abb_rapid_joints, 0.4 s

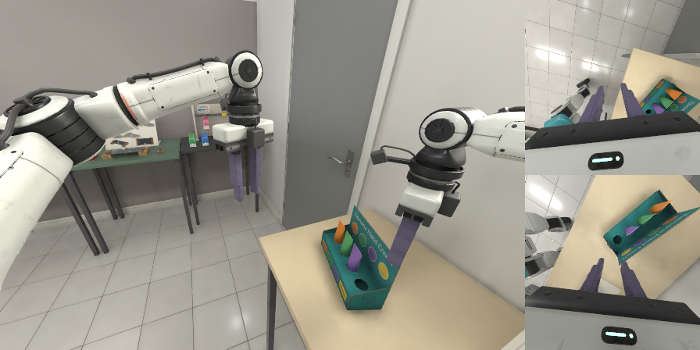R joints 115 16 -110 70 117 -87 -22, 539 -95 1075, -1 1 -100, 94 -34 -1, 41. L joints 117 40 -95 81 108 -105 -69, 500 245 1157, 0 1 -100, 93 -37 0, 40. Torso joints 396. Base. Camera 153 39 1396, 81 38 -44, 43 -90 0
T_ROB_R: MoveAbsJ [114.5,16.2,-109.9,69.6,116.8,-87.2,-21.5], vmax, fine, tool0;
T_ROB_R: g_MoveTo 40.7;
T_ROB_L: MoveAbsJ [116.8,39.8,-95.1,80.8,108.2,-105.3,-69.0], vmax, fine, tool0;
T_ROB_L: g_MoveTo 40.2;
Set_torso [395.7];
Set_base [0.0,0.0,0.0];

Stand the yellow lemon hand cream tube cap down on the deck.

T_ROB_R: MoveAbsJ [113.7,23.9,-111.9,63.9,114.4,-89.6,-34.9], vmax, fine, tool0;
T_ROB_L: MoveAbsJ [116.8,39.7,-95.1,80.7,108.2,-105.4,-69.0], vmax, fine, tool0;
Set_base [-0.2,0.0,0.0];
